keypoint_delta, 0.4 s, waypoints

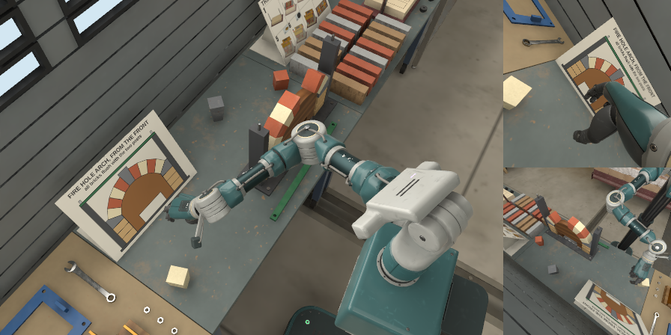R -193 1196 524, 3 99 15, -96 -1 26, 71, tips 14 4 124, 23 89 126, 6 90 126, -10 40 66, -21 39 59. Base. Camera 1369, 0 86 51, 100 -1 0

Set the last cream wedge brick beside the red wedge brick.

R468561337499496531505496517t500500500i500500500r500500500l500500500 B500500500
